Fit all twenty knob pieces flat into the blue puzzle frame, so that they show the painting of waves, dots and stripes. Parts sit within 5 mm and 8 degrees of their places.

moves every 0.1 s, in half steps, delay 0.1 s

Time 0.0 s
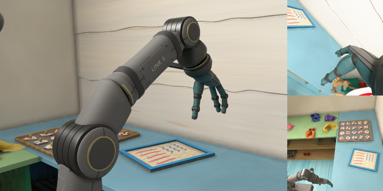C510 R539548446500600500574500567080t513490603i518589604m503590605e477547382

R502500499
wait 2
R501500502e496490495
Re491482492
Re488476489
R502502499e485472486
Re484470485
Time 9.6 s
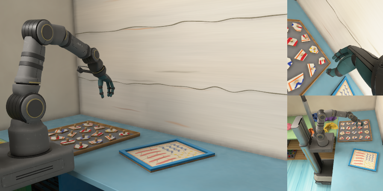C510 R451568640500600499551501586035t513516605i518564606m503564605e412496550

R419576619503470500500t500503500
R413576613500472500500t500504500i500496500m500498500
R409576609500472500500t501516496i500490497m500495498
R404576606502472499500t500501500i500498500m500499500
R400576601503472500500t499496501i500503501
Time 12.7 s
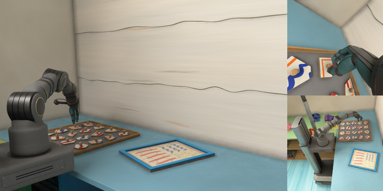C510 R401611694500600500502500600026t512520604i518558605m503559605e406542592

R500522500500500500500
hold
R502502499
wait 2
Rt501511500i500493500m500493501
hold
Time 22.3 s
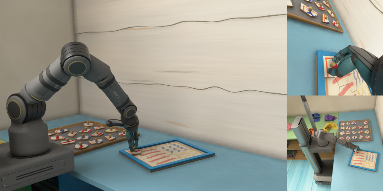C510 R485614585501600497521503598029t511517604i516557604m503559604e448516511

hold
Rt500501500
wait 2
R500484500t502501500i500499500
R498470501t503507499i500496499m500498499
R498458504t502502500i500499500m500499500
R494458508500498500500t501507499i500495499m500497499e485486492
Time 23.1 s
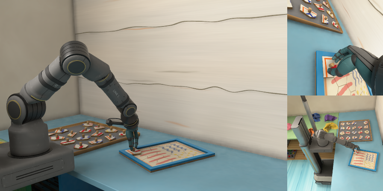C510 R485611585501600497521502598025t512521604i518558605m503560605e446514511

R480468531501492502500t500498501i500501501m500500501e494490505
R461482558501486502500t500502500i500498500m500499500e504494526
R437492592501478502500t500496501i500502501m500501501
R419498617500470500500i500501500
R406498633501466502500
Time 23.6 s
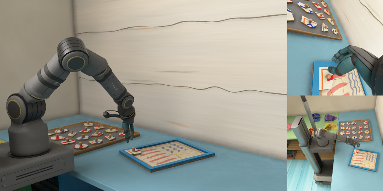C510 R478606596501600498512502599023t513522604i518558605m503559605e447512518

R402500640503466500500
R400500641503466500500
R399500642503466500500
R400500641501464502500
R402500640501466502500
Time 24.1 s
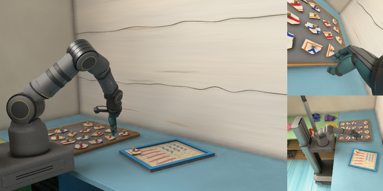C510 R458606627501600499486501599026t513520604i518559605m503559605e450516540

R407502630501468502500
R414506618503470500500
R430510596503476500500
R447514573503482500500
R467514545501488502500
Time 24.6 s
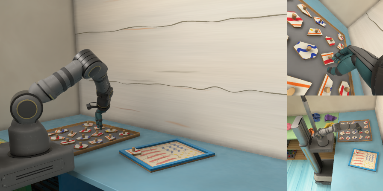C510 R440607652500600499465501594026t513520604i518559605m503559605e448526561

R481510524
hold
R498500504
hold
hold
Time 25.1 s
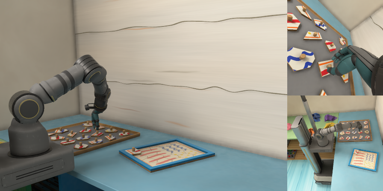C510 R437609657500600500461500592026t513520604i518559605m503559605e447528564

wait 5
R503498497
hold
hold
hold
R500510500
R500520500
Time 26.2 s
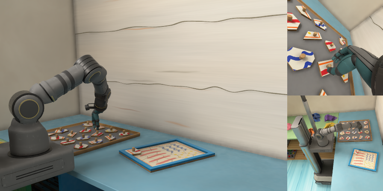C510 R437609657500600500461500592026t513520604i518559605m503559605e447528564

R500526500
R502524499
R502516499
hold
hold
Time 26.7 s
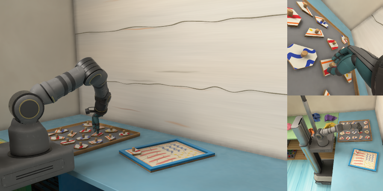C510 R437614657500600500461500592026t513520604i518559605m503559605e448531565

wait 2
Rt501511500i500493500m500492500
hold
Rt501509500i500493500m500492500
Ri500494500m500494500
hold
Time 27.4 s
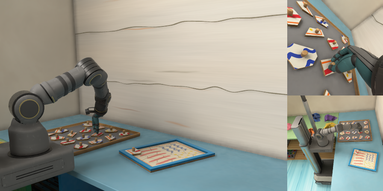C510 R437614657500600500461500592010t514529605i518552605m503552606e448531565

hold
Rt499502500m501496499
Rm501495498
Rt499504499m501495497
Rt499505499m501495497
Rt498506498m500495496
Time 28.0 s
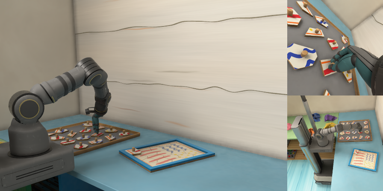C510 R437614657500600500461500592006t514530605i518548605m504548605e448531565

Rt498507497
hold
hold
hold
hold
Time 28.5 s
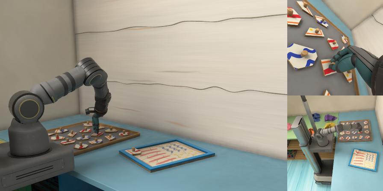C510 R437614657500600500461500592005t513531604i518549605m503548604e448531565

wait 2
R500490500
R500478500
R502464499
R500454497
R500456497
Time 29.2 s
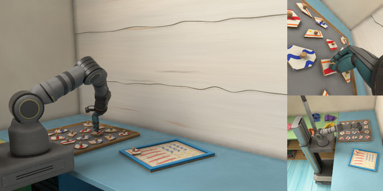C510 R437610657500600500461500592005t513531604i518549605m503548604e447528563

R499464498
R502478499
R502488499
hold
hold
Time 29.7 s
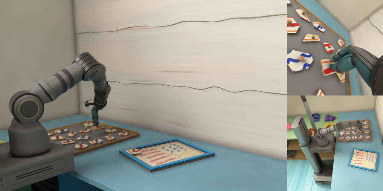C510 R437604657500600500461500592005t513531604i518549605m503548604e447526562

hold
R506498495502502499500
R517500485502504499500
R539500460500512500500
R565498435500520500500
R591498410501530502500
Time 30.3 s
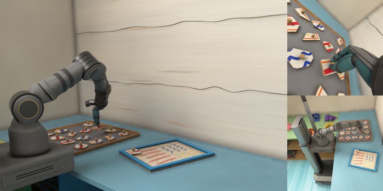C510 R441604653500600500465500594005t513531604i518549605m503548604e448523557

R608498392501534502500
R614500384501538502500
R617500381500538500500
R617500381500538500500
R618500383500538500500
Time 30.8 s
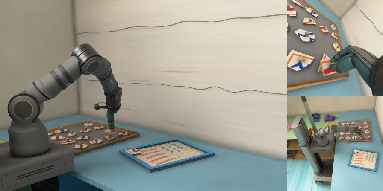C510 R463604630500600502490498600005t513531604i518549605m503548604e451517537

R618498383500538500500
R617500384500538500500
R608502389500536500500
R599504400500532500500
R580508419500526500500
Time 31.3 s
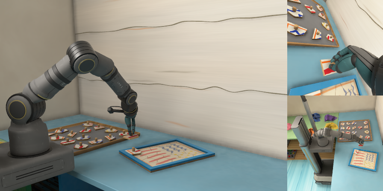C510 R485604607500600502515498599005t513531604i518549605m503548604e451516523

R562512437500520500500
R539512460500514500500
R523508477
hold
hold
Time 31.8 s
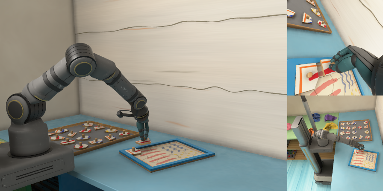C510 R497606594500600502530498596005t513531604i518549605m503548604e451517516

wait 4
R500500503
hold
hold
hold
R500510500
R500520500499502498500
